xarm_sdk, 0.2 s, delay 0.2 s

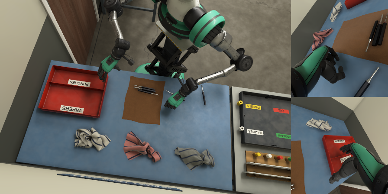R 536 12 1030, 0 0 -100, 100 0 0, 96, tips 15 -12 123, 21 106 124, 4 106 125, -13 107 122, -28 104 102. L 312 341 867, 1 0 -100, -100 1 -1, 11, tips 18 -28 107, 17 -65 108, 6 -43 74, -10 -40 66, -21 -39 60. Base. Camera 769 518 2083, -27 -24 -93, -78 62 7
right.set_servo_cartesian([536.4, 12.1, 1029.8, -180.0, 0.0, 90.0])
right.set_gripper_position(850)
right.move_thumb(14.9, -12.0, 123.1)
right.move_index(21.1, 105.6, 124.2)
right.move_middle(3.9, 106.3, 125.3)
right.move_ring(-12.6, 106.7, 121.6)
right.move_little(-28.2, 104.3, 102.2)
left.set_servo_cartesian([312.1, 341.0, 867.5, -179.4, 0.2, -90.4])
left.set_gripper_position(99)
left.move_thumb(17.7, -28.1, 106.7)
left.move_index(17.4, -65.4, 107.8)
left.move_middle(6.4, -43.2, 73.6)
left.move_ring(-9.9, -40.1, 65.8)
left.move_little(-20.9, -38.9, 59.6)
base.move(0.0, 0.0, 0.0)

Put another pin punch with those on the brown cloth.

right.set_servo_cartesian([536.4, 12.0, 1029.8, -180.0, 0.0, 90.0])
left.set_servo_cartesian([248.9, 399.1, 867.5, -179.5, 0.2, -105.0])
left.set_gripper_position(98)
left.move_thumb(17.7, -27.9, 106.7)
left.move_index(17.3, -65.4, 107.8)
left.move_middle(6.4, -43.2, 73.8)
left.move_ring(-10.0, -40.1, 65.5)
left.move_little(-20.6, -38.9, 59.8)
base.move(0.1, -0.2, 0.0)
